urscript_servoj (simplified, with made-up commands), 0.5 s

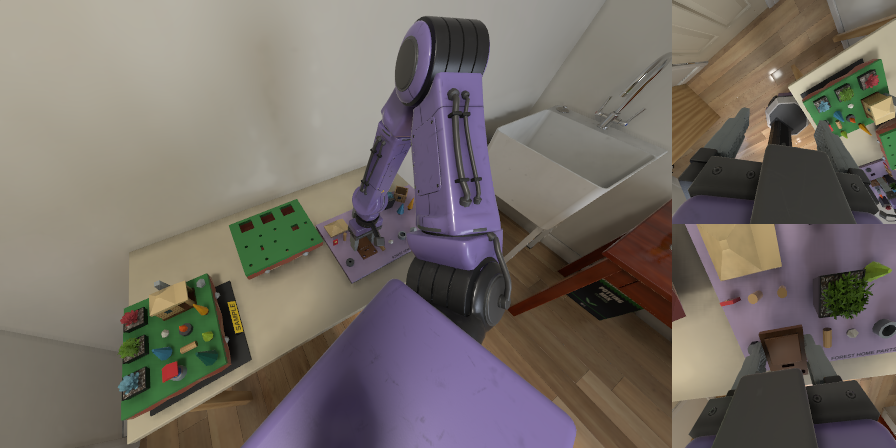R joints 142 27 -23 127 -26 -11 13, 325 -406 75, 0 1 -100, -28 -96 -1, 55. L joints 153 85 46 117 55 132 -167, 400 389 342, 0 0 -100, 50 -87 0, 94. Torso joints 830. Base. Head -45 53. Camera 101 -54 718, 42 -43 -80, -71 -70 0
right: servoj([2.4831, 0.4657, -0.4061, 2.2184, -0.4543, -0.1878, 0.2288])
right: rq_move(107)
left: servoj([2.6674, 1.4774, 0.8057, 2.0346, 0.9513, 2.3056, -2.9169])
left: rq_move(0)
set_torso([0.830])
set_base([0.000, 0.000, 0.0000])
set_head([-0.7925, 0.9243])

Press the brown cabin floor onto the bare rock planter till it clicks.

right: servoj([2.5099, 0.3201, -0.1326, 2.0251, -0.2401, -0.5429, 0.4668])
right: rq_move(134)
set_base([0.000, 0.000, -0.0003])
